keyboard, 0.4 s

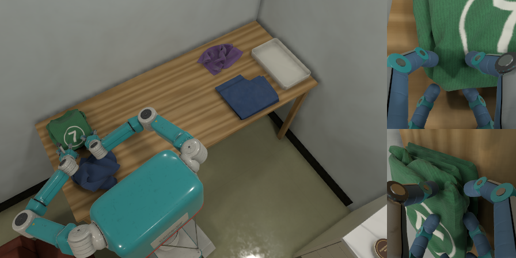R -563 1511 750, -47 63 61, -37 49 -79, 42, tips 0 -28 123, 27 0 123, 0 28 124, -29 0 121. L -672 1514 675, -37 64 67, 35 -57 74, 43, tips 0 29 123, 28 0 123, 0 -28 123, -27 0 123. Base. Camera 2351, 0 88 47, 100 0 0

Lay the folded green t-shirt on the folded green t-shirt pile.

R> d2 r1 s1 x42 thumb 0 18 -8 index -28 0 -12 middle 0 -27 -13 ring 24 0 -11 L> d1 r1 s2 x43 thumb 0 -17 -7 index -25 0 -12 middle 0 26 -12 ring 26 0 -12
